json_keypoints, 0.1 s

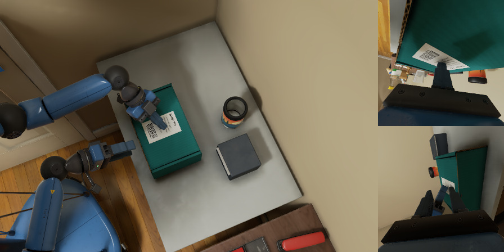R 495 -37 181, 90 -21 -37, -36 9 -93, 41. L 627 -17 127, 20 -68 -71, 96 28 0, 0. Base. Camera 467 -377 1301, 19 25 -95, 80 -59 0
{"right": {"points": [386.6, -11.0, 226.1, 506.0, -39.1, 209.5, 483.9, -33.9, 153.1]}, "left": {"points": [603.1, 63.9, 211.5, 636.7, -14.6, 126.6, 617.5, -20.2, 126.5]}, "base": [0.0, 0.0, 0.000]}

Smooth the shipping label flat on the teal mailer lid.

{"right": {"points": [388.5, -9.4, 225.1, 511.1, -39.4, 216.9, 482.1, -32.2, 143.2]}, "left": {"points": [602.8, 64.4, 207.4, 636.1, -14.0, 122.3, 616.9, -19.6, 122.2]}, "base": [0.2, 0.2, 0.000]}
